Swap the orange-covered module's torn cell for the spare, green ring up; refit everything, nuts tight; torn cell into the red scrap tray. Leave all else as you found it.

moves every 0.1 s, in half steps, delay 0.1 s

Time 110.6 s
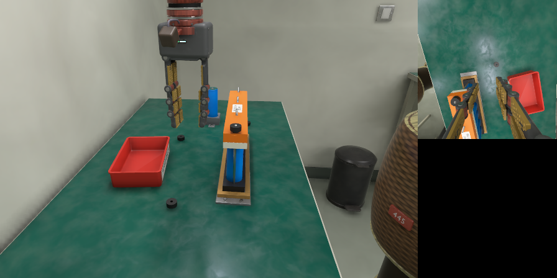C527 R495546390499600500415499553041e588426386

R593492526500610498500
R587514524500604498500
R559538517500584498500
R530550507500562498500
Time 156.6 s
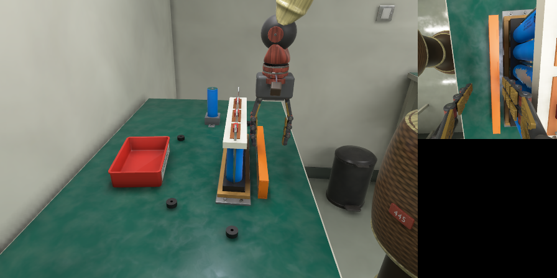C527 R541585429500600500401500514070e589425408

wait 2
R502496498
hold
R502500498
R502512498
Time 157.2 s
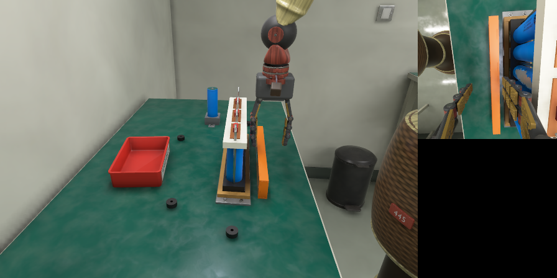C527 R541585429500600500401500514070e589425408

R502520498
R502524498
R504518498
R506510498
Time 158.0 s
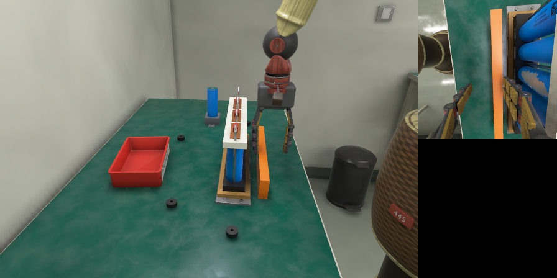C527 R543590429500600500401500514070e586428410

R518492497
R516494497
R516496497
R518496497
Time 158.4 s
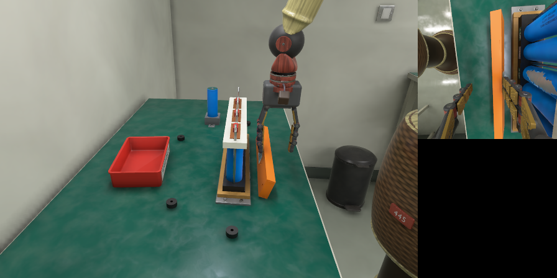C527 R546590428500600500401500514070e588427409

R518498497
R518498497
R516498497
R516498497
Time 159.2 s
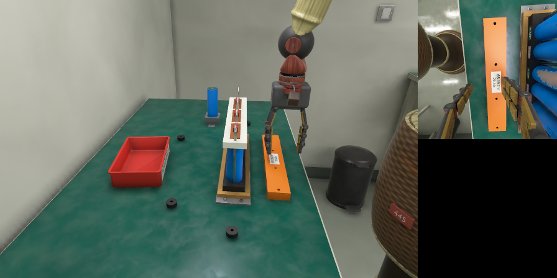C527 R551590428500600500401500514070e590426410

R502476498
R500454498
R500434500
R500422500
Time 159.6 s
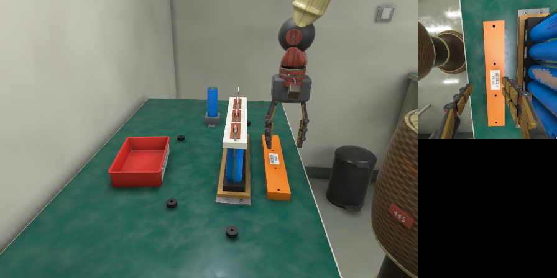C527 R551580428500600500401500514070e596421407

R492406500
R484396501
R476394503
R464400504500498500500
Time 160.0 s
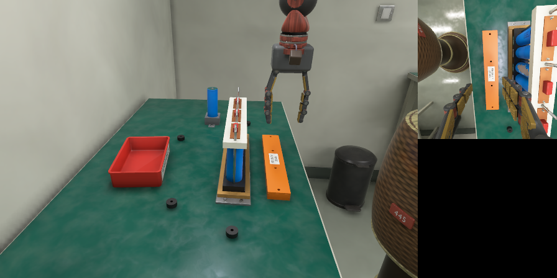C527 R547561428500600500401500514070e609412400

R440416507
R420438508
R403470512
R399498514
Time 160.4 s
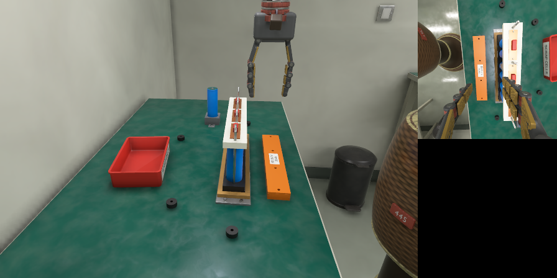C527 R531548430500600500401500513070e606412400

R418532508
R444552505
R474562503500500502500
R494558500
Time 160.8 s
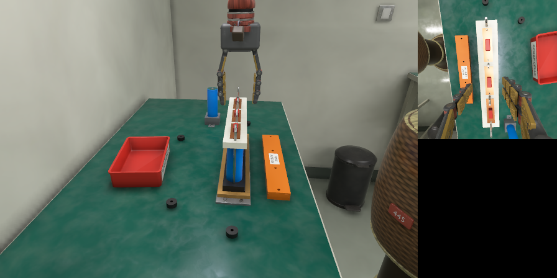C527 R517560432501600500401501513070e592421404

R504546496
R504532496500500502472
R502516498
R502506500
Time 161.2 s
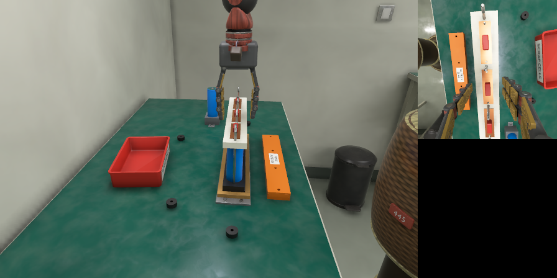C527 R517566432500600500401500513067e588424406

R502500498
hold
hold
hold
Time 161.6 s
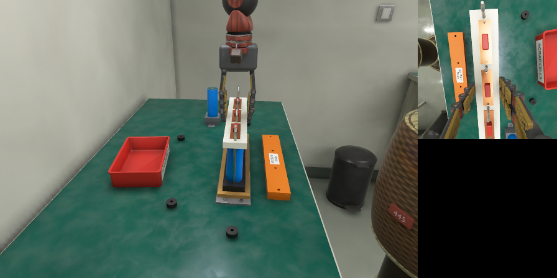C527 R517567432500600500401500513053e588424406

hold
hold
hold
hold
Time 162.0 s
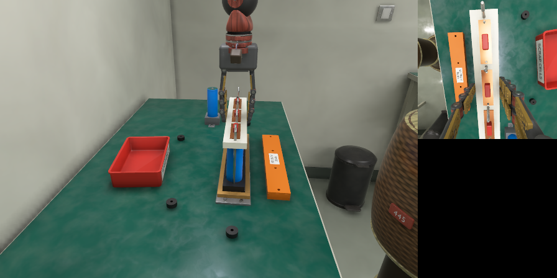C527 R517567432500600500401500513053e588424406

R504496498
hold
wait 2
R502486498
R502476498
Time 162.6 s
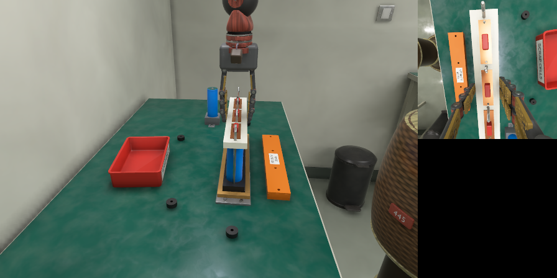C527 R517566432500600500401500513053e588424405

R502464498
R502454498
R502440498
R500434500
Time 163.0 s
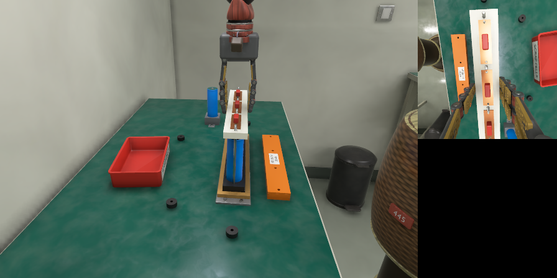C527 R518557432500600500401500513053e593420404

R484430501
R462434504
R432454509
R411484512
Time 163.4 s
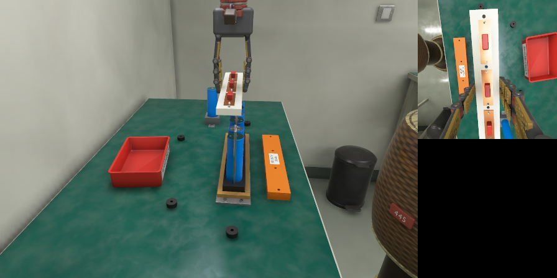C527 R507544433500600500401500513053e593419403

R415524512
R432554509
R456578506
R472588503
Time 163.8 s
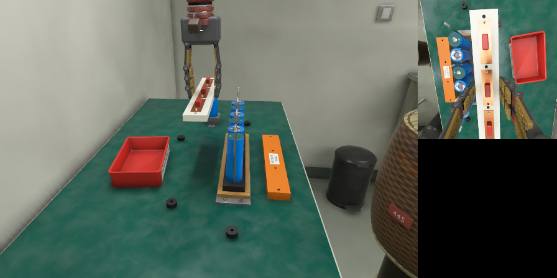C527 R493556435501600499401501513053e578431407

R486596499
R490598500
R494596500
R496586500
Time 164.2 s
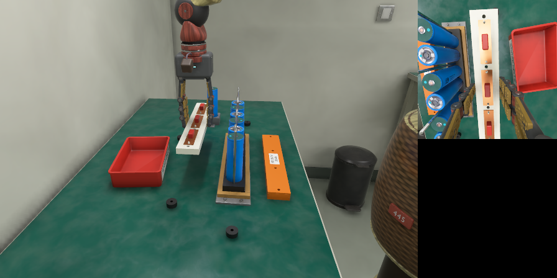C527 R489580436501600499401501513053e567443410

R502576498
R504566498
R504554498
R504546498
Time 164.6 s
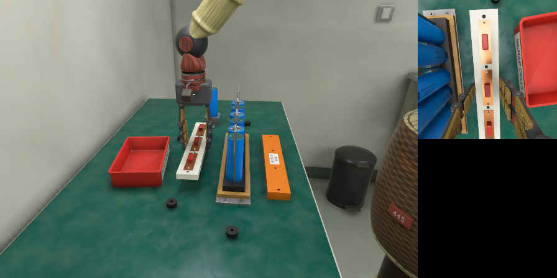C527 R489595436500600500401500513053e562451412

R502532498
R502524498
R502514498
R504510498500500500517
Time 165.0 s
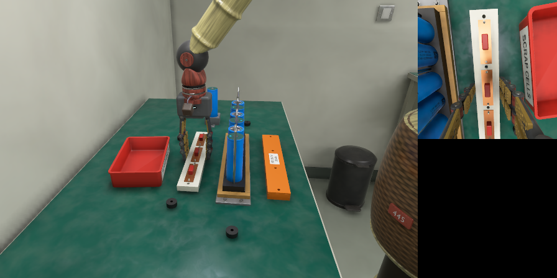C527 R489600436500600500401500513053e559455413

hold
hold
hold
R502496498
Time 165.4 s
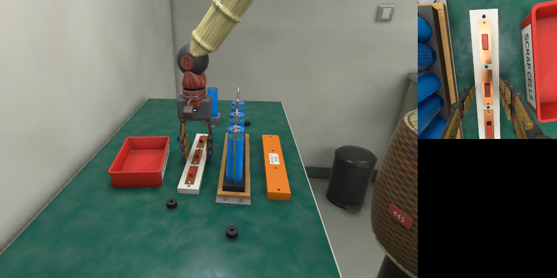C527 R489601436500600500401500513055e559456413

hold
hold
hold
hold
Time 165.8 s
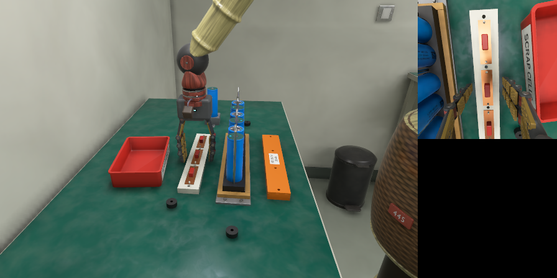C527 R489601436500600500401500513070e559456413

hold
R502478498
R502456498502500500490
R502432500
R506420498500500500500
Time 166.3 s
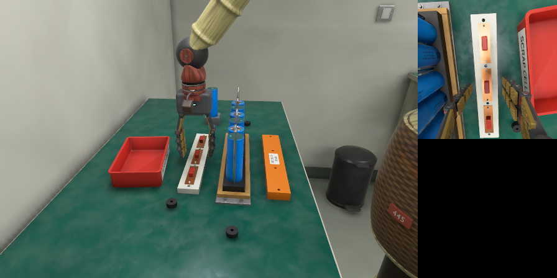C527 R489591436500600501401500513070e562451411

R506406498
R506396498
R508390496
R512388495
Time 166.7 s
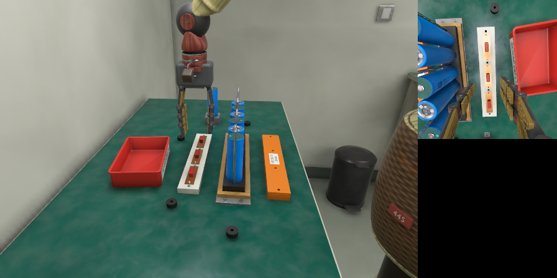C527 R490572436499600500401499513060e571439409

R516388493
R524392491
R541402486
R559414481
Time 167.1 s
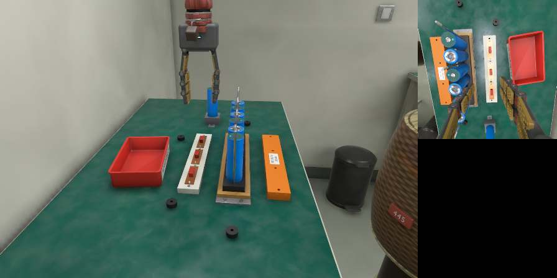C527 R497547433499600500401499513060e582427405

R579448474
R594488468
R583534470
R561566477
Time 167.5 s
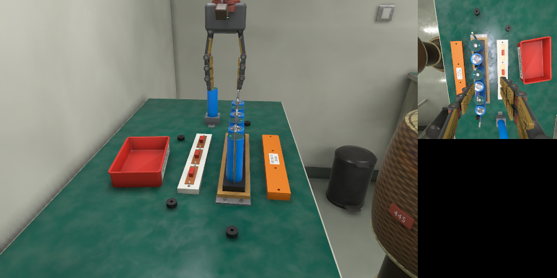C527 R513546428499600500401499513060e596418400

R533588487
R510590496
R504578498
R504562498
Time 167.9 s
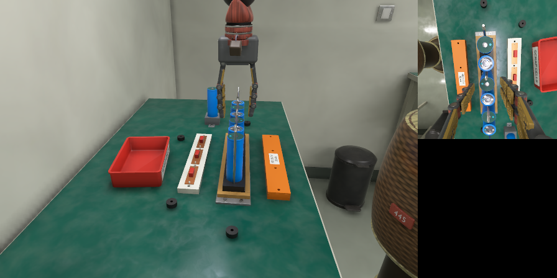C527 R516567426501600500401501513060e589424403

R506542498
R506528498500500502468
R504514498
R502504498
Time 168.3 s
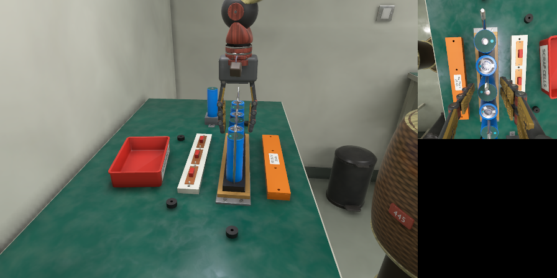C527 R517573426500600500401500513060e585427404

hold
hold
hold
hold
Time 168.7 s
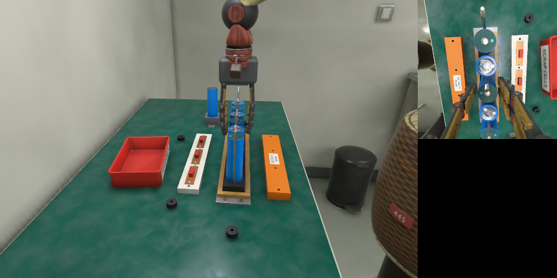C527 R517574426500600500401500513042e585427404

Re482498505
Re482498505
hold
hold
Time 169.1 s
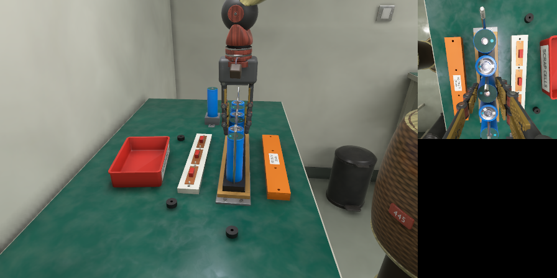C527 R517573426500600500401500513039e584427404

R502484498
R502468500
R502446500
R504428498
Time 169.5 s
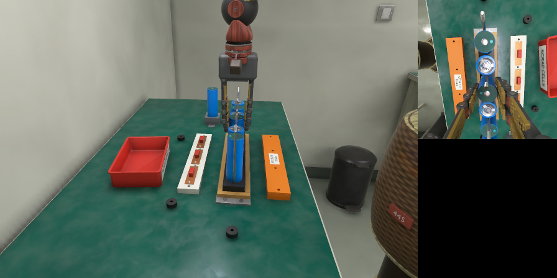C527 R517568426500600500401500513038e588424403

R502412498
R502402498
R500394500
R500390500
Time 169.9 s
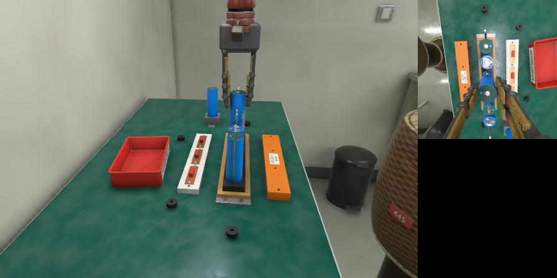C527 R517546426500600500401500513038e598417400

R500388500
R498390498
R476400499
R450418500
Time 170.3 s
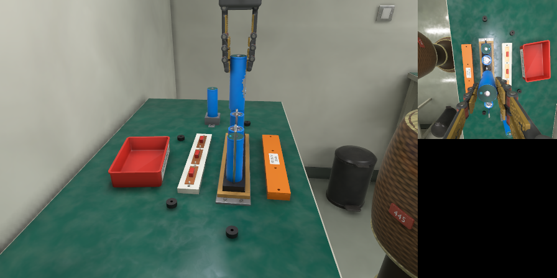C527 R515526426500600500401500513038e605412397

R420452502
R402482504
R396500501
R396504501
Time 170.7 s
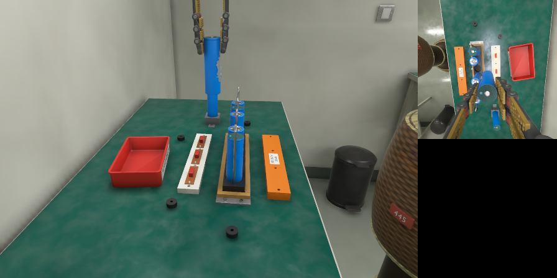C527 R495521427501600499401501513038e590420400

R402508502
R404514502
R404524500
R406538500
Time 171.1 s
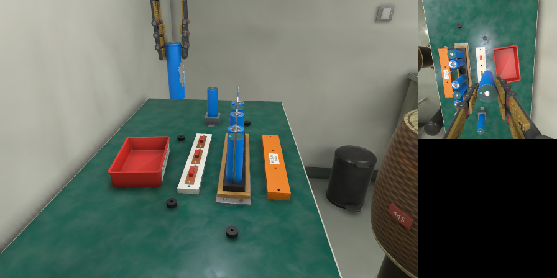C527 R473526428501600499401501513038e572434402

R414552500502500502500
R424562501
R440572501
R456578500
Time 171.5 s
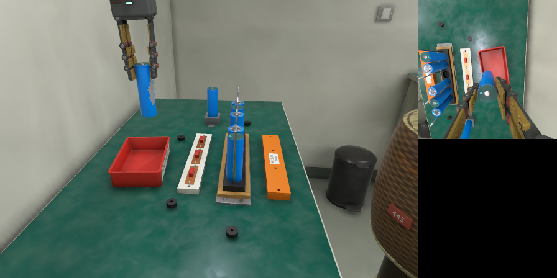C527 R454542428501600500401501513038e556453404

R474576499
R488566499
R496550500
R502536498
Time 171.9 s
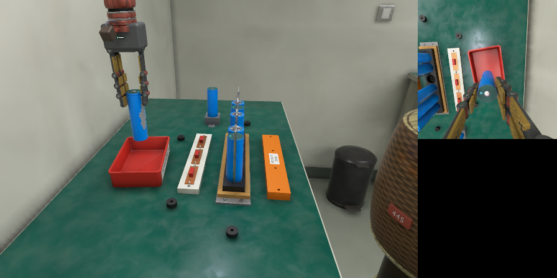C527 R450557428500600500401500513038e551462405

R504518498
hold
hold
R504492498
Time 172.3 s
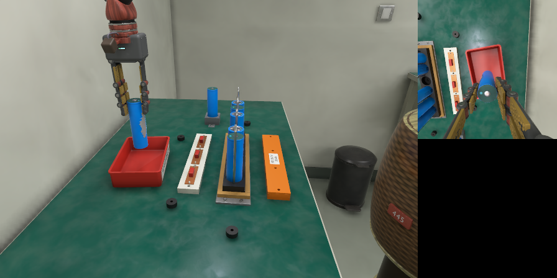C527 R450559428500600500401500513038e550463405

hold
hold
R504514498
R504534498
R504550498
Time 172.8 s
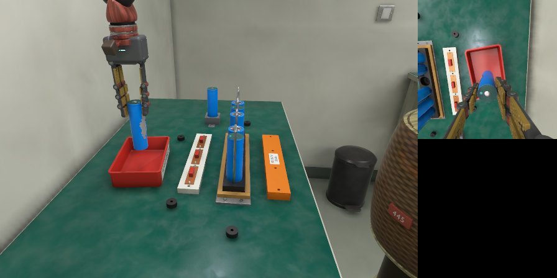C527 R450565428500600500401500513038e549465405

R502550498
R506544498
R506532498
R504516498
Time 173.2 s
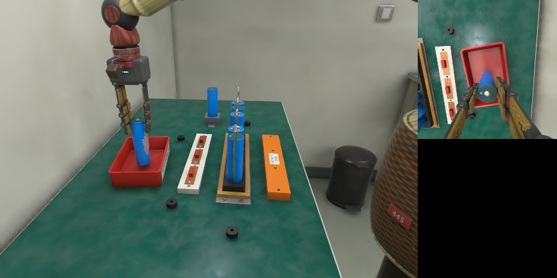C527 R450575429500600500401500513038e548470406

R504508498
hold
hold
R502500498500500500521
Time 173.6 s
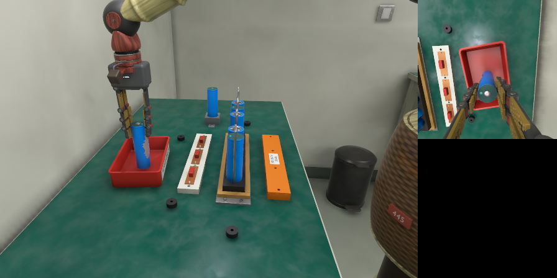C527 R450576429500600500401500513038e547471406

hold
hold
hold
hold
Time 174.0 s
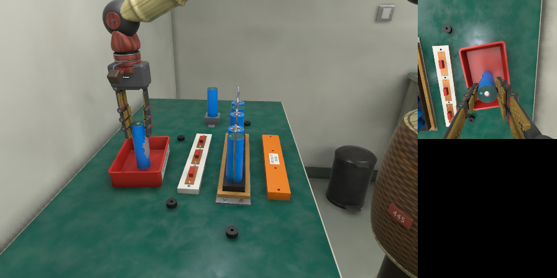C527 R450576429500600500401501513045e547472406

hold
hold
hold
R504486498
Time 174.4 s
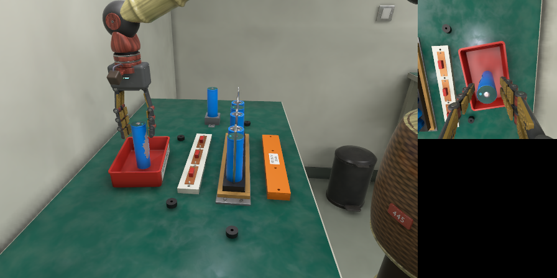C527 R450576428500600500401500513060e547471406

R504468498
R504446498
R506428500
R515422517
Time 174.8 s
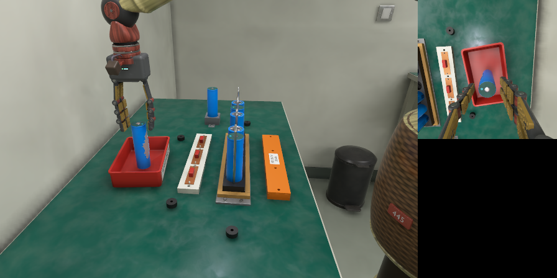C527 R450567429500600500401500513060e549466406

R530426541
R543438564
R553452578
R558468583
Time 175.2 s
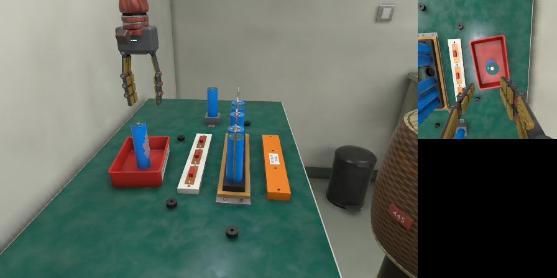C527 R458554441500600500401500513060e556456411

R558476585
R558482585
R558486585
R560490587
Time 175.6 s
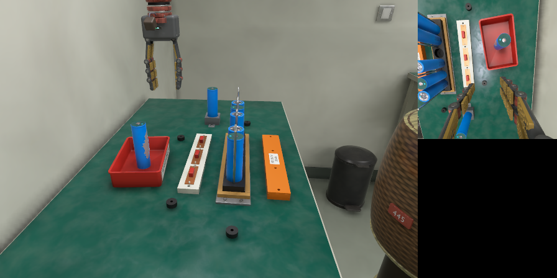C527 R470551460500600500401500513060e563451420

R560492587
R560494587
R560494587
R560498587
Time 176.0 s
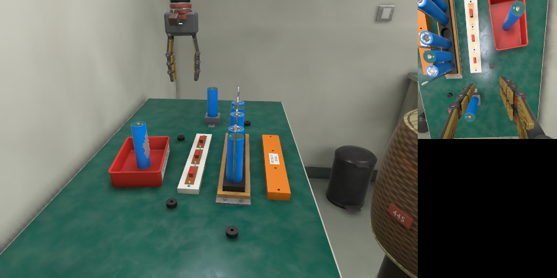C527 R483550480500600500401500513060e570448429

R558502587
R558506585
R556512583
R553520574
